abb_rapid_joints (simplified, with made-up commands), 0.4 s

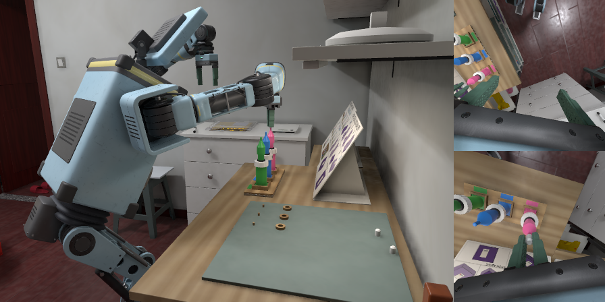R joints 131 16 -90 59 98 -98 71, 634 -123 228, 0 0 -100, 45 89 0, 13. L joints 146 24 -77 84 113 -115 68, 484 120 402, 0 0 -100, 0 100 0, 110. Torso joints 360. Base. Camera -384 -1179 476, 58 78 -24, 80 -60 -3
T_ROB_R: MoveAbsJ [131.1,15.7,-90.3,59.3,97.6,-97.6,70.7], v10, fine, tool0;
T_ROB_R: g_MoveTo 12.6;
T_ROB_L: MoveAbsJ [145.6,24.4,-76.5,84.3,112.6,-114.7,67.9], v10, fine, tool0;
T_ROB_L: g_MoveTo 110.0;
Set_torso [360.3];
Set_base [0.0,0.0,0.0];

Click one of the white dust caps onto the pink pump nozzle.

T_ROB_R: MoveAbsJ [130.1,16.0,-90.3,59.9,97.0,-96.8,71.0], v30, fine, tool0;
T_ROB_R: g_MoveTo 0.0;
Set_base [0.0,0.1,0.0];
